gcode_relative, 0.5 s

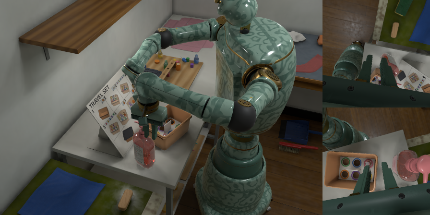R 456 99 1012, -36 25 -90, 53 85 2, 25. L 497 342 1116, -1 0 -100, 86 -52 -1, 18. Base. Camera 559 1159 1898, -10 -77 -63, -99 14 -2

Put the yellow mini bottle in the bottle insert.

T1 G91 G1 X-6.4 Y-36.4 Z-5.3 A-0.5 B-0.8 C0.0 S24.7
